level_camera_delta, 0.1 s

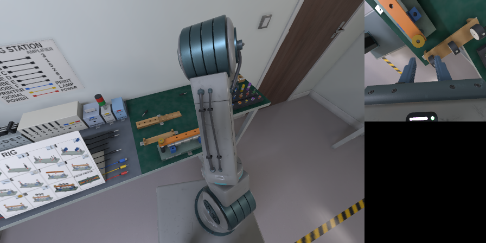R 185 587 492, 0 100 0, 20 0 98, 36. Base. Head -9 52. Camera 773, 0 78 62, 100 0 0

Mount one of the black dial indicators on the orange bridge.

R507502502500450501500 B500500500 E501500
